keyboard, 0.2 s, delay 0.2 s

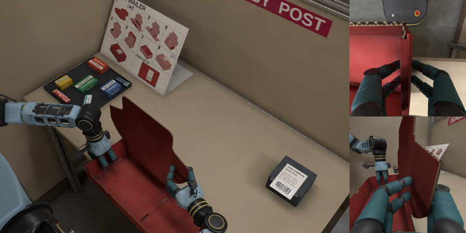R -11 976 619, -52 3 85, 85 1 52, 0, tips 19 3 126, 19 15 129, -19 12 131, -19 0 129. L -251 1088 728, 9 99 -9, -71 13 69, 12, tips 18 13 127, 19 -15 128, -19 -16 128, -19 12 128. Base. Camera 1919, 0 76 65, 100 0 0

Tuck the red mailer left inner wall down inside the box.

L> d1 r1 k1 l1 x12 index 0 1 -1 ring 0 1 1
